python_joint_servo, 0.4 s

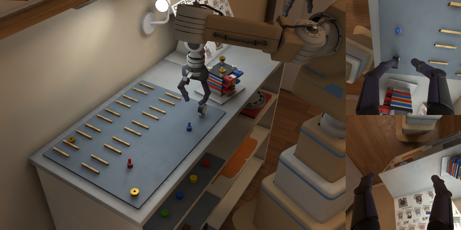R joints 132 10 -116 95 -69 38 84, 387 -133 267, 0 0 -100, 0 100 0, 126, tips 0 -74 146, 0 74 147. L joints 116 60 -129 116 -70 4 -5, 328 401 94, 0 0 -100, 84 54 0, 34, tips 0 26 146, 0 -25 147. Torso joints 503. Base. Camera -532 1046 871, 66 -43 -62, -54 -84 0
right.servo_j([2.306, 0.175, -2.017, 1.666, -1.201, 0.670, 1.458])
right.gripper.move(0.126)
right.move_thumb(0.000, -0.074, 0.146)
right.move_index(0.000, 0.074, 0.147)
left.servo_j([2.026, 1.052, -2.250, 2.017, -1.216, 0.062, -0.093])
left.gripper.move(0.034)
left.move_thumb(0.000, 0.026, 0.146)
left.move_index(0.000, -0.025, 0.147)
torso.move(0.503)
base.move(0.000, 0.000, 0.000)

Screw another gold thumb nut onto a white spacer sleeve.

right.servo_j([2.308, 0.172, -2.015, 1.668, -1.202, 0.670, 1.462])
left.servo_j([2.027, 1.056, -2.251, 2.019, -1.216, 0.061, -0.097])
base.move(-0.006, 0.010, 0.000)
